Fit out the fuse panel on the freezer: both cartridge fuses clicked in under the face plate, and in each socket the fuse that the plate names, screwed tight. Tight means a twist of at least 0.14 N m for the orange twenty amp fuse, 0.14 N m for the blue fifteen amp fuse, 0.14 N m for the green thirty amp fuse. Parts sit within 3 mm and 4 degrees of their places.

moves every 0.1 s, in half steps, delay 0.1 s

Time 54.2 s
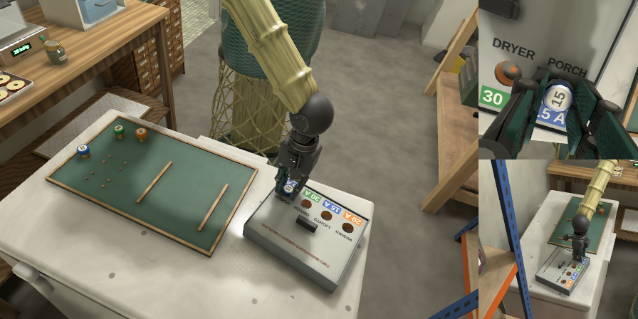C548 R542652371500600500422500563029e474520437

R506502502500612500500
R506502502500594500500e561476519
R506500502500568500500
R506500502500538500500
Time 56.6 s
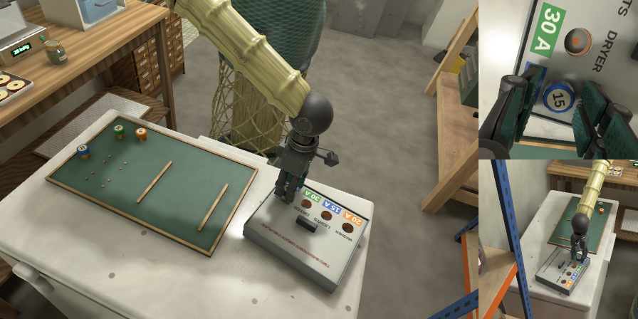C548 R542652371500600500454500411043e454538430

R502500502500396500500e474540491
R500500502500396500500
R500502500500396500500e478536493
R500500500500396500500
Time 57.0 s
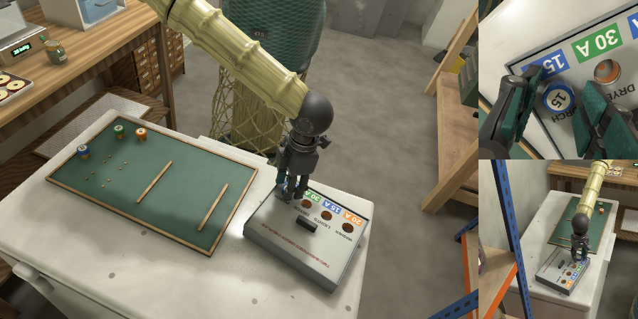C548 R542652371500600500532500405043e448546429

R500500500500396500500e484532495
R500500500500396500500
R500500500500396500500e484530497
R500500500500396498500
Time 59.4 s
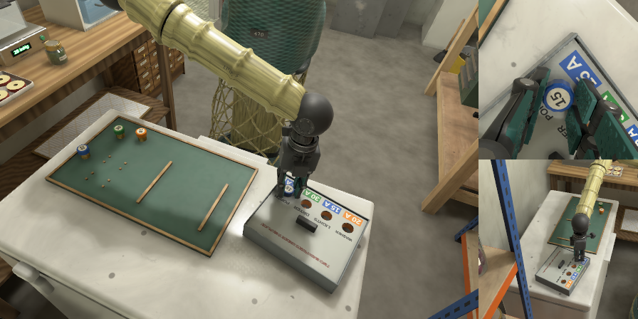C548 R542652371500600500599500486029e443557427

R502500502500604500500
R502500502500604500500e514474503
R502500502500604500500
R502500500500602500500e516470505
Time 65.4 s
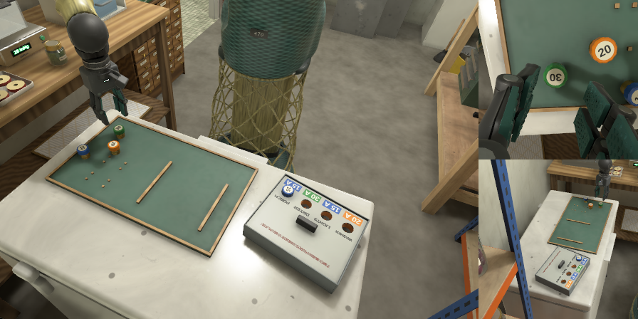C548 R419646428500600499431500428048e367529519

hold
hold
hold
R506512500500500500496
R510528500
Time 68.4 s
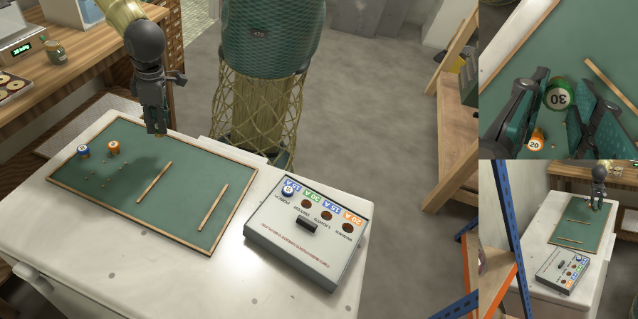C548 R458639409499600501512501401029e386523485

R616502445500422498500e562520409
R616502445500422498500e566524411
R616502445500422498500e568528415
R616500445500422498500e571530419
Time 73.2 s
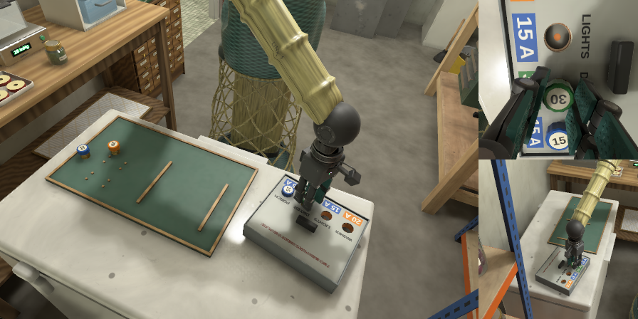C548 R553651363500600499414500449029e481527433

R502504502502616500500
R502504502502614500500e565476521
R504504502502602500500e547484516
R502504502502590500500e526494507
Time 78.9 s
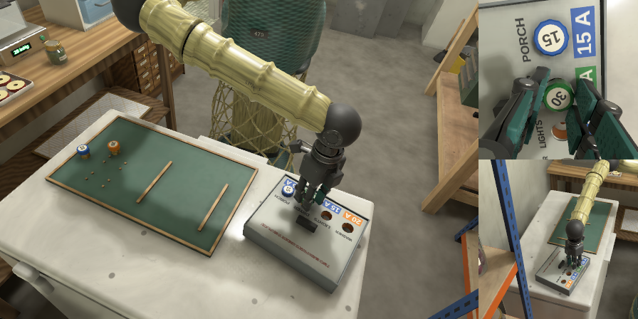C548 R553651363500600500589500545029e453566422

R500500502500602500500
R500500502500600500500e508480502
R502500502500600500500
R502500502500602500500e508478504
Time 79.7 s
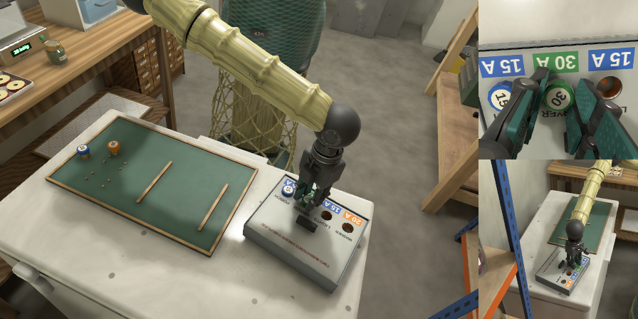C548 R553652363500600500548500412029e457557424

R502500500500604500500
R502500500500604500500e514470507
R502500500500604500500
R502500500500606500500e520468507
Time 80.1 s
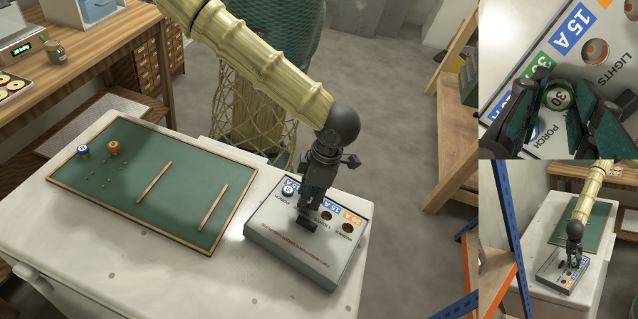C548 R553652363500600500471500404029e460550425

R502500500500604500500
R502500500500604500500e524466509
R502500500500604500500
R502500500500606500500e530466511
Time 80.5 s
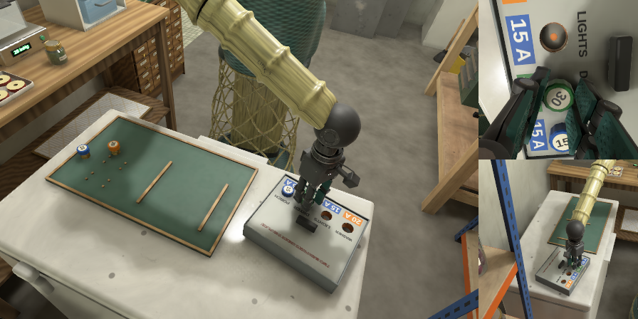C548 R553652363500600500411500455029e465543426

R502500500500608500500
R502500500500610500500
R502500500500610500500e541462514
R502500502500610500500
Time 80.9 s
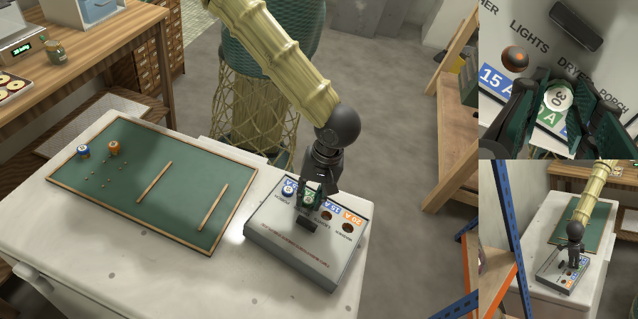C548 R553652363500600500406500535029e474534429

R502500502500612500500e549462518
R502500502500602500500
R502500502500578500500
R502500502500550500500
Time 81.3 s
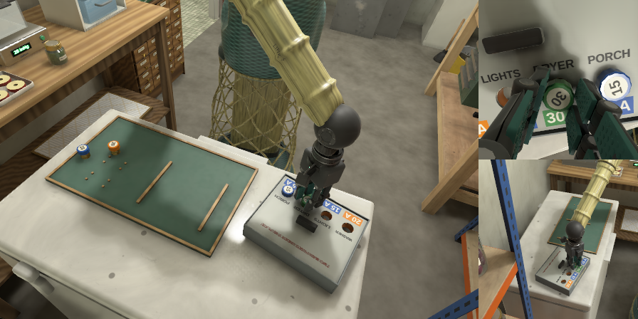C548 R553652363500600500462500593029e484526433

R502500502500522500500
R502500502500504500510
R502500502500500500509
Re492506496
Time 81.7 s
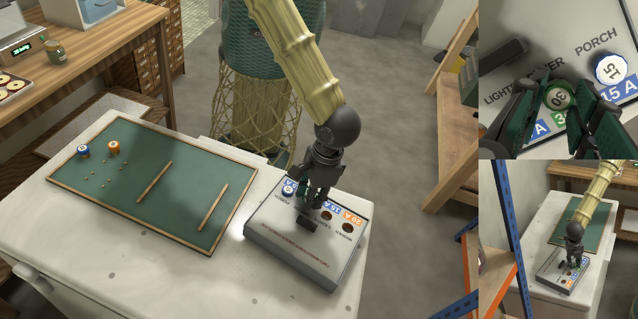C548 R553652363500600500485500599029e488524435

hold
hold
hold
hold
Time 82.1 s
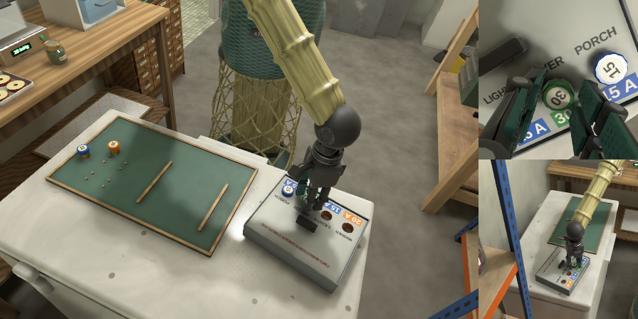C548 R553652363500600500485500599038e487524434

hold
R498498500500484500500
R500498500500454500500
R500500500500424500500
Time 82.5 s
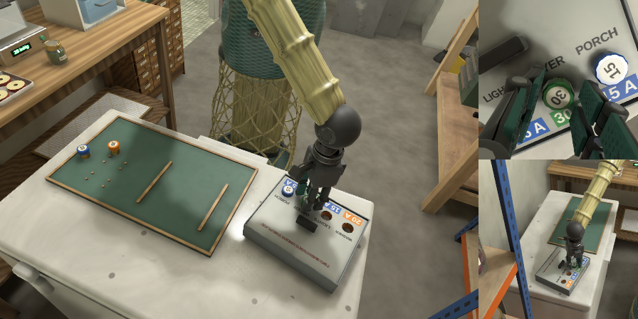C548 R553652363500600500480500598038e486525434

R500500500500400500500e449536480
R498500500500390500500
R498500500500390500500e449542482
R502500500500390500500
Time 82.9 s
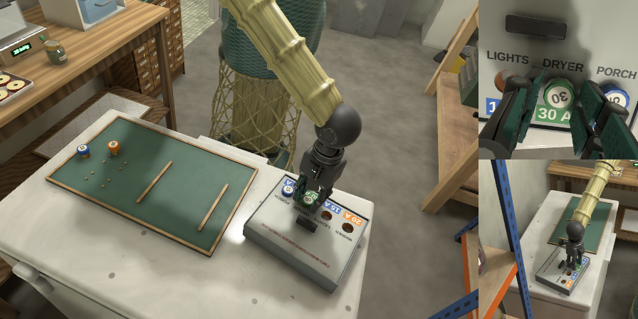C548 R553652363500600500421500562038e477531431

R500500500500390500500e459540486
R500500500500392500500
R500500500500394500500e465540487
R500500500500394500500
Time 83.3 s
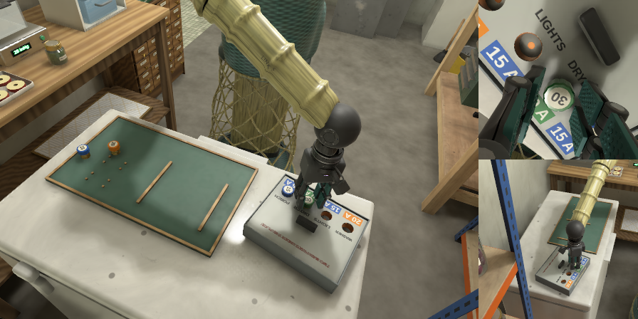C548 R553652363500600500402500482038e468540427

R500502500500396500500e472538491
R502500502500396500500
R500500502500396500500e476536493
R500500500500396500500
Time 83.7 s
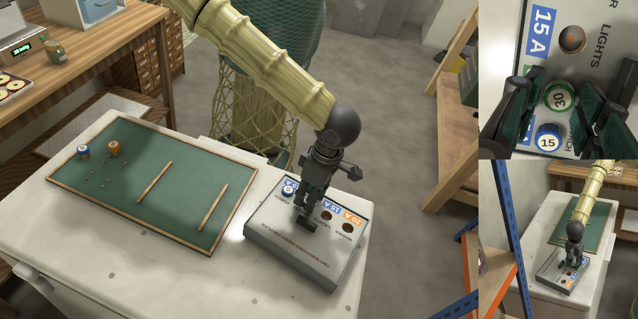C548 R553652363500600500445500417038e462548425

R500502500500396500500e482530495
R500500500500396500500e482532495
R500500500500396500500
R500500500500396500500e488530495
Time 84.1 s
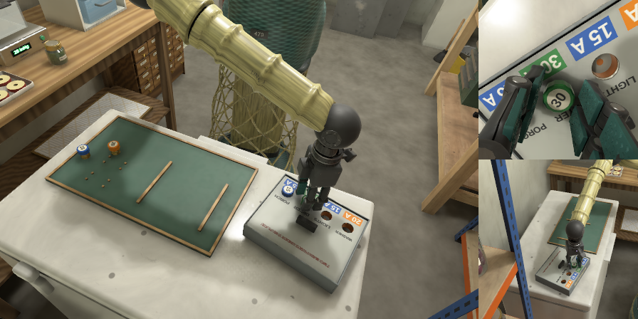C548 R553652363500600500521500402038e458555424

R502498502500396498500
R500502502500398500500e488526497
R500500500498400500500
R500500500500400500500e490522498
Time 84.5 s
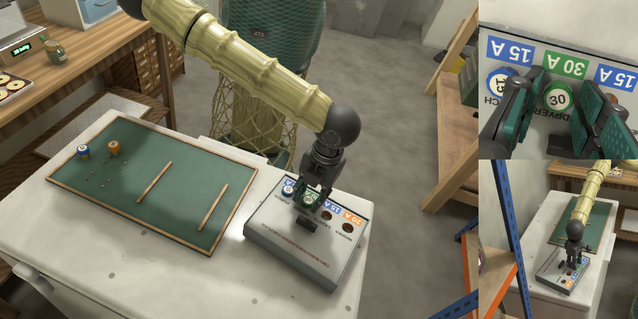C548 R554652363500600500585500447038e455561423

R500500500500400500500
R500502500500400500500e490524498
R502498500500402500500
R502500502500408500500e494520498
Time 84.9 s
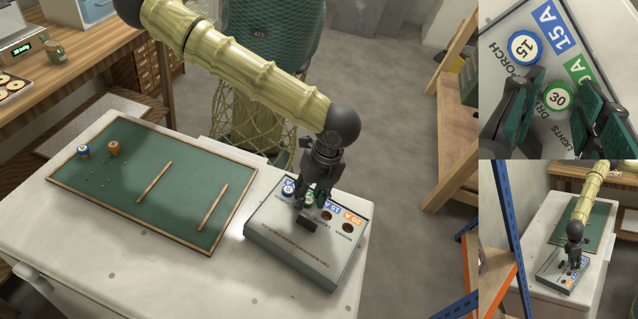C548 R554652363500600500598500520038e453566422

R502500500500426500500
R500500500500448500500
R500500500500474500500
hold
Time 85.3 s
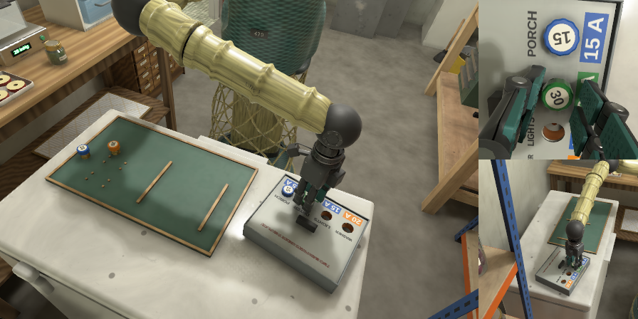C548 R554652363500600500572500570038e453568422

hold
R500500500500502500474
hold
hold
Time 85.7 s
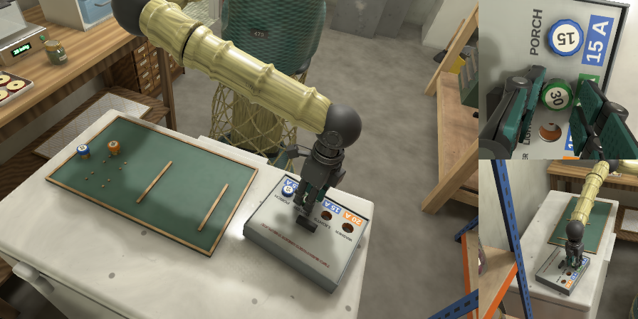C548 R554652363500600500570500572032e453568422

hold
R502498502500502500500
R502500502500526500500e498504500
R502500502500558500500
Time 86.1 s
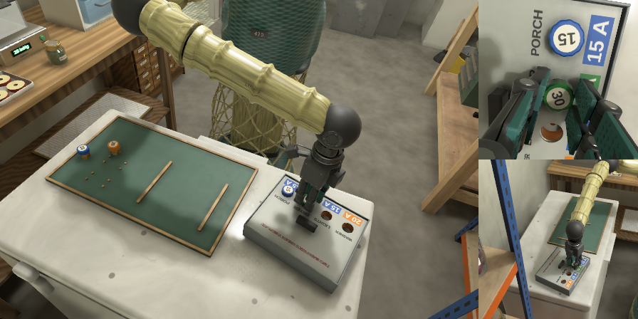C548 R553652363500600500572500569029e453568422

R502500502500582500500e504486502
R502500502500596500500
R502500502500602500500e506482502
R502500502500604500500
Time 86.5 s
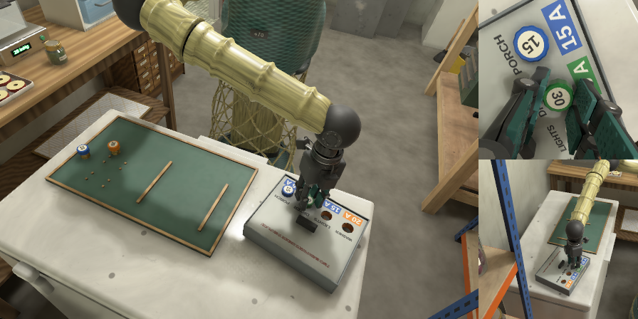C548 R553652363500600500599500512029e454565422

R502500502500604500500e504480504
R502500502500604500500
R502500502500604500500e508478504
R502500502500604500500
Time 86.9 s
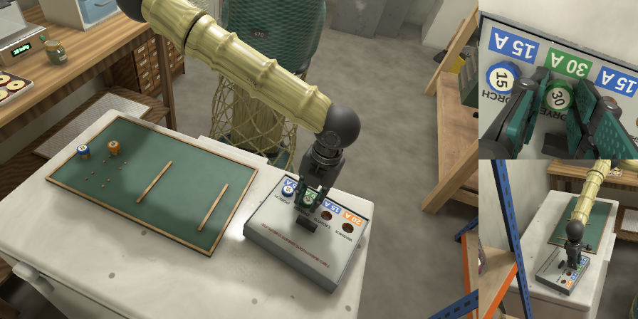C548 R553652363500600500578500438029e455561423

R502500502500604500500e510476504
R502500502500604500500
R502498502502602500500e514472505
R502498502502602500500e514474505
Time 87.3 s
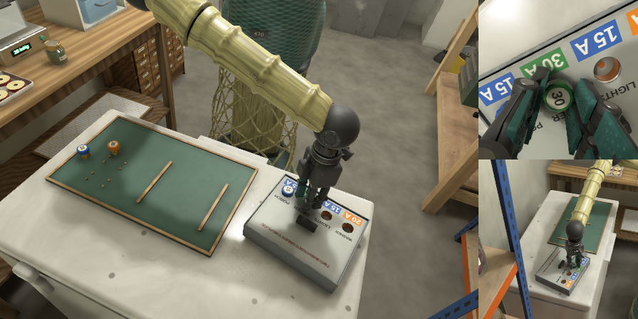C548 R553652363500600500510500401029e458555424

R502498502500604500500
R502498502500604500500e518466507
R502498502500604500500
R502498500502604500500e522470507
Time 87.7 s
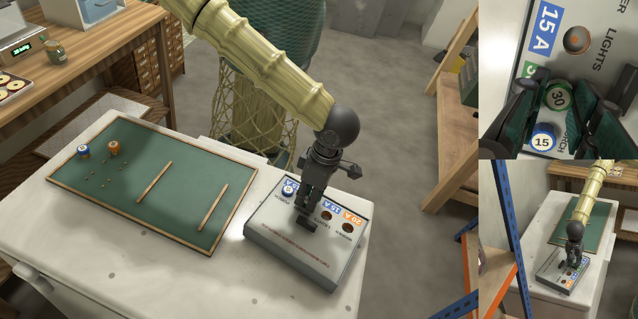C548 R553652363500600500437500423029e461548425

R502498500500606500500
R502498500500608500500e526464511
R502500500500608500500
R502500500500608500500e533464513
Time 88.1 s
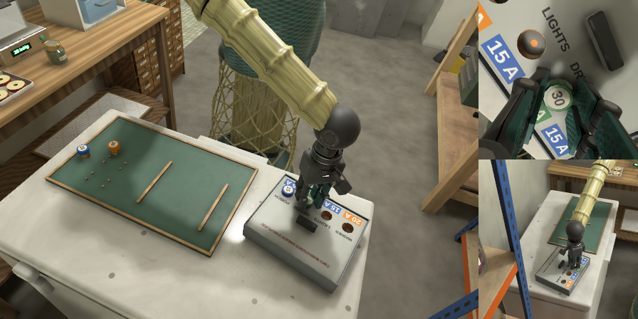C548 R553653363500600500400500494029e467541427

R502500502500608500500
R502500502500606500500e539462514
R502500502500598500500
R502500502500588500500e537470514
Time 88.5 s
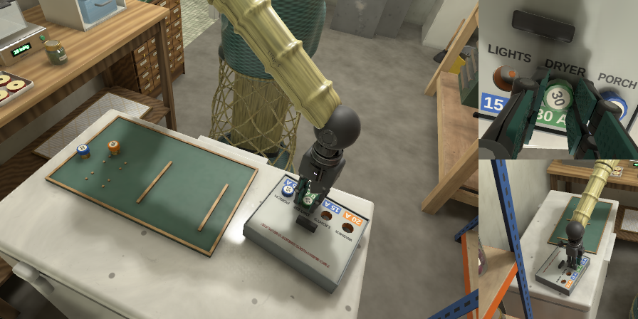C548 R553653363500600500427500568029e476533430

R502500502500572500500
R502500502500554500500
R502500502500546500500
R502500502500540500500e516490505
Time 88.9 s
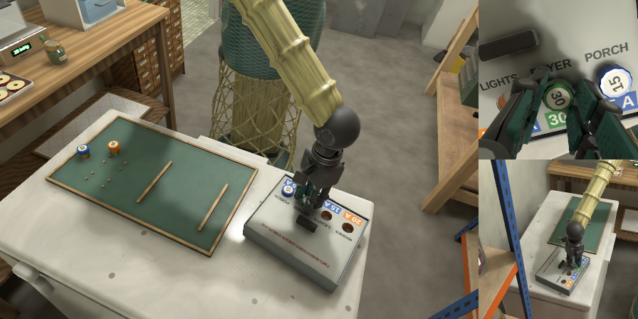C548 R553653363500600500467500594030e483527433

R502500502500522500500
hold
hold
R502500502500502500510
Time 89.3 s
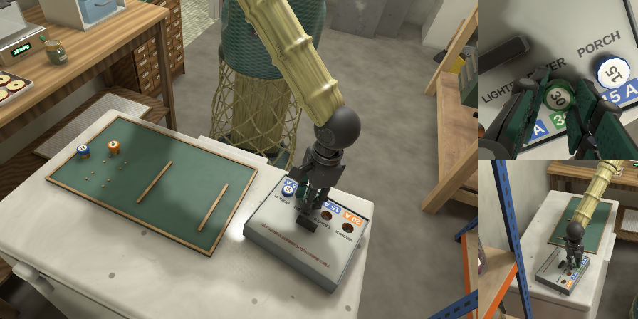C548 R553653363499600500480500598029e485526433

R502500502500502498508
hold
hold
hold
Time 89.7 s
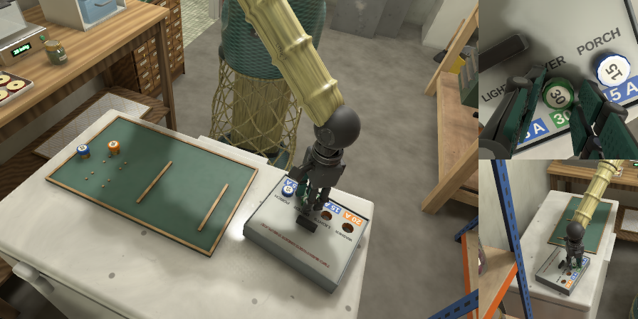C548 R553653363500600499481501598037e485526434

R500498500
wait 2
R498498500
R496484500500498502500
R486470505500492502500
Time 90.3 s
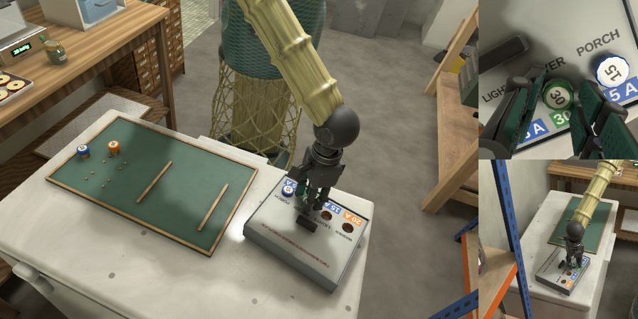C548 R553652363500600500481500598037e485525434

R453466514500478500500
R415472524500462500511e409474518
R391484529502452500500e387482519
R383496531502448500500e383490521
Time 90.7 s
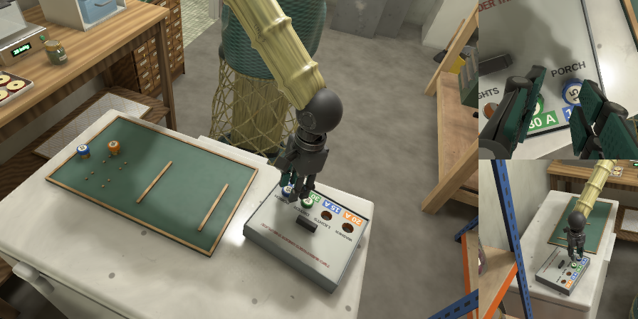C548 R540646367500600499461501592042e474520437

R383500533500448500500e383494525
R383500533500448500500e383498531
R381498533500448502500e385504535
R381500533502448502500e386508539
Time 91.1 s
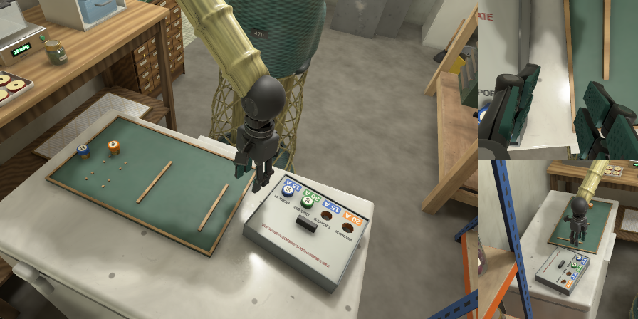C548 R514646374500600499428501569048e448518442

R381500533502448502500e388510543
R381500533500446502500e390512549
R383500533500446502500e394516555
R383500533502448502500e398520558
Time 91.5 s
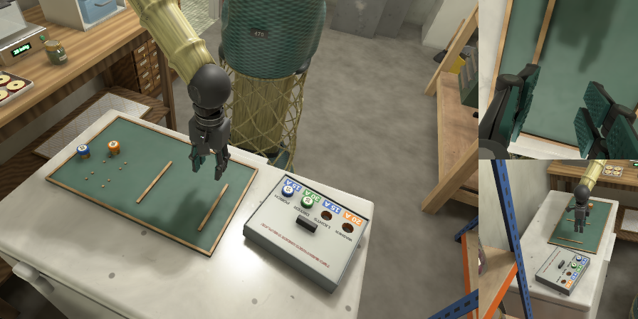C548 R488646381500600499406501534048e422520452

R383500531502448500500e401522564
R383498531500448500500e403524568
R381498533500448502500e409526572
R383500535500448502500e415528574
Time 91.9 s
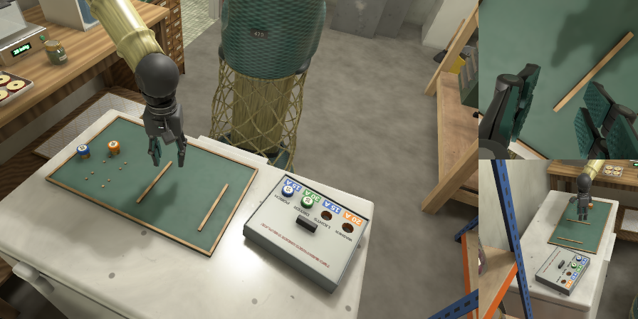C548 R462645389501600499400501495048e399525467

R383500533502448502500e419532577
R383500533502448502500e425534577
R383500533500448502500e429534581
R383500533500448502500e437534581
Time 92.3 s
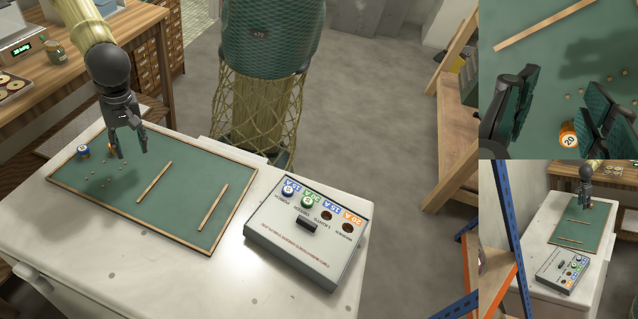C548 R436646396501600500410501456048e381533484

R385500533500448502500e443536580
R391498531500452502500e451534576
R407498526502458502500e463528562
R427500521502466502500e474524545
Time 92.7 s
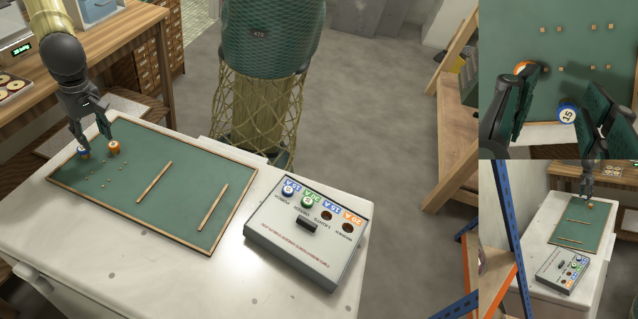C548 R412646403501600499433500425048e367541503

R453500514500478502500
R472498507500488502500
R488498503500494502500
hold
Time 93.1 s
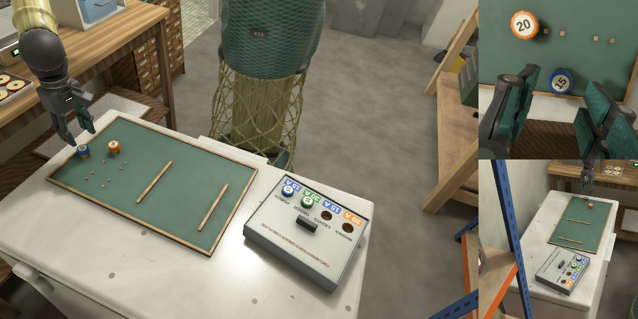C548 R402646406501600500446500416048e363545511

hold
hold
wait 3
R502496498
hold
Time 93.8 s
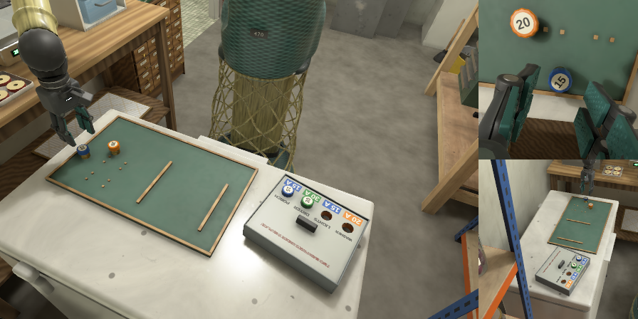C548 R402646406500600500446500416048e363544511

R502498500
hold
hold
R500514500500500500496
R500530500
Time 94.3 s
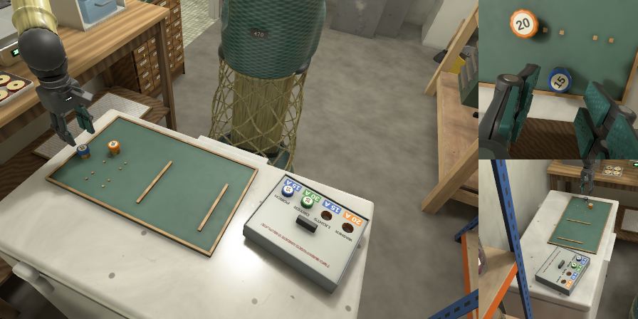C548 R402645406500600500446500416048e363544511

R500546498
R500552498e499520482
R500542498e497520488
R500524500
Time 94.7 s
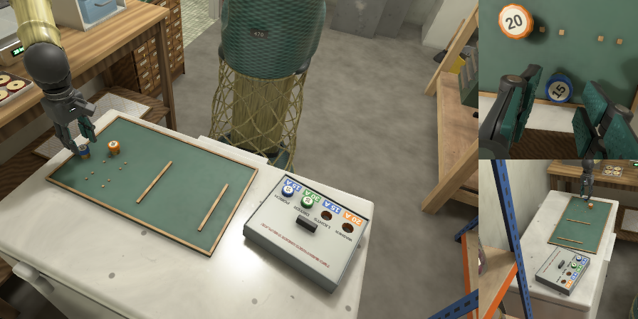C548 R402655405500600500446500416044e363547507

R500508500
R502502502
hold
hold
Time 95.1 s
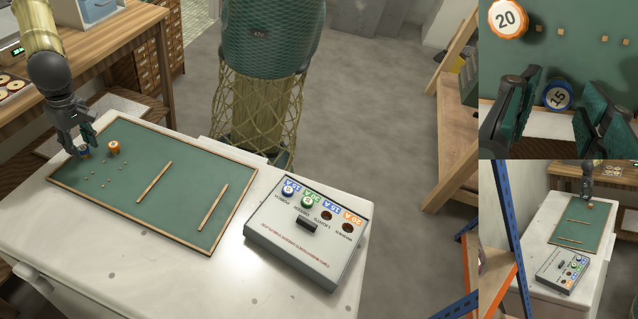C548 R402658405500600500446500416044e363549506

R500498500500500500468
hold
hold
R502500500
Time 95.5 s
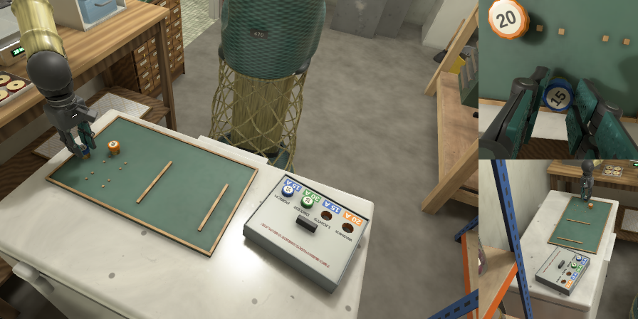C548 R401658405500600500446500416029e363549507

hold
hold
R502482500
R504460500
R512430497500496500500e503478514
